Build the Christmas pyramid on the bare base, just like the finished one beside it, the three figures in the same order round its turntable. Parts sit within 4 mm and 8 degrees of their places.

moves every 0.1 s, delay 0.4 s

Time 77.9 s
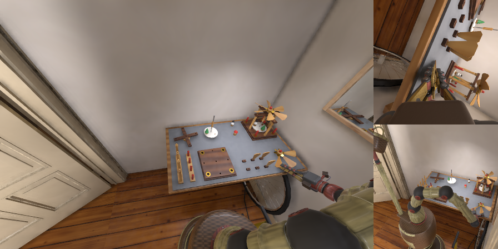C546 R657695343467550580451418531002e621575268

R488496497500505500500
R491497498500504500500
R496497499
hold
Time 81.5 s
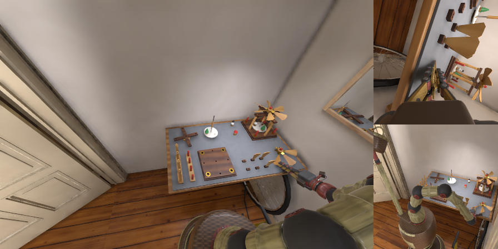C546 R655695346477549584456418537002e617573269

hold
hold
R502500502501501500500
R506501506
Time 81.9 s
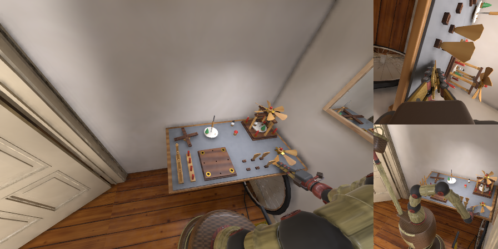C546 R653694346482550584458418540002e613569268

R507501507501501500500
R505500505
R503499504
R502498503
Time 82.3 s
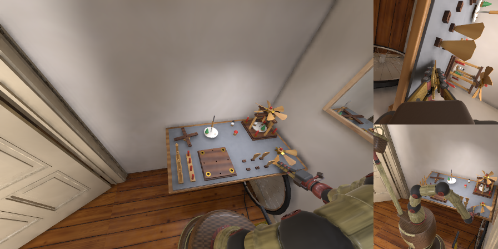C546 R654694347482550585458418539002e614570268

R501497502
R500497501
R500499500
R501500500
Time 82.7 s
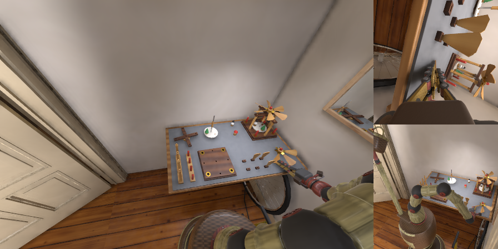C546 R656695349482549585458418539002e615572270

R501499501
hold
R499497500
hold
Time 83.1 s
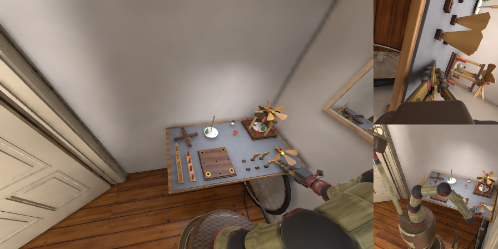C546 R657695350483549585458418539002e616572270

hold
hold
hold
R500498501
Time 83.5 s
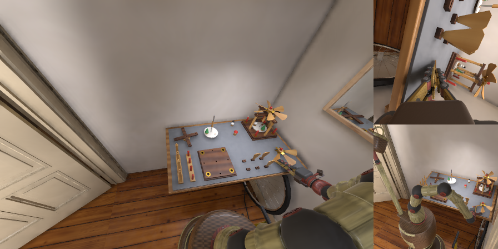C546 R657695351483549585458418539002e616572271

R501498502
R502499502
R503499502
R502498502
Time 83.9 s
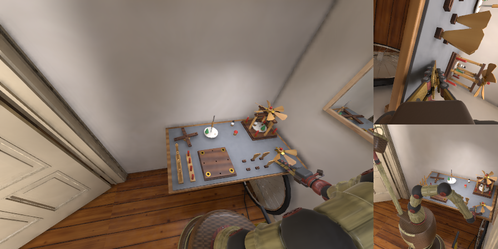C546 R657695351483549585458418539002e616572271

R501497502
R500498501
R500498500
hold
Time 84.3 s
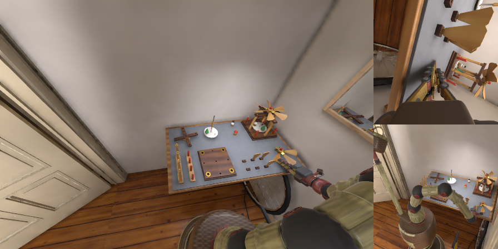C546 R658695352482549585458418539002e616573271

hold
hold
R499498499500500500510
R499498499500500500507
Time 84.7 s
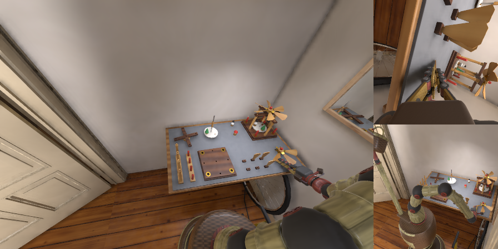C546 R659695353483549585458418539002e617573272

hold
hold
hold
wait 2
R500494493
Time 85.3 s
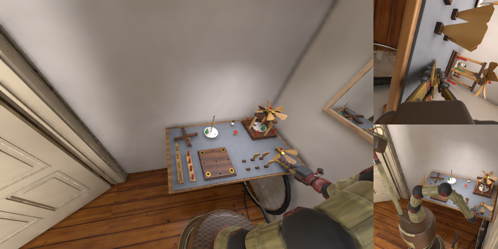C546 R659695353483549585458418539012e617573272

R501490487
R502486484499498498500
R502482485497496497500
R501474489492492494500
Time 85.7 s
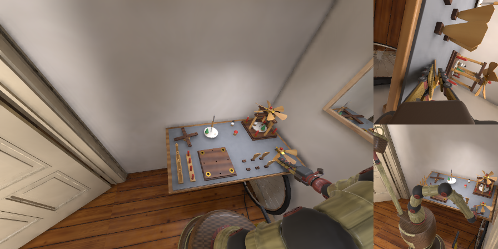C546 R659695353482549585458418539013e617573272

R500469493487487490500
R502467502483482486500
R505472513480479483500
R510484527478478482500
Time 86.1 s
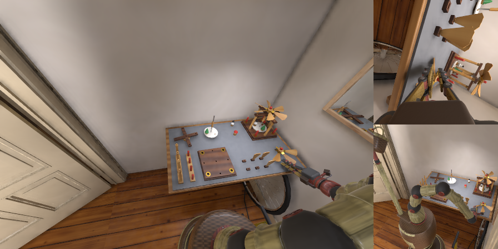C546 R660689347481553583454421540013e615569268

R513494538478478482500
R514499543478478482500
R514499543479478482500
R512499539481480483500
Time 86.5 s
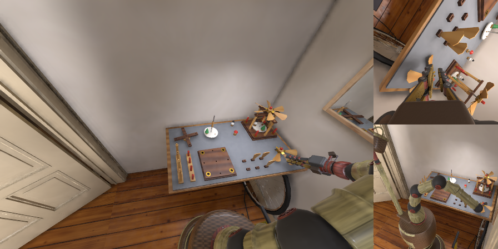C546 R662677350476576560428444542013e606558271

R509499534483483485500
R506502524486486488500
R504505515489488490500
R502507506493491493500
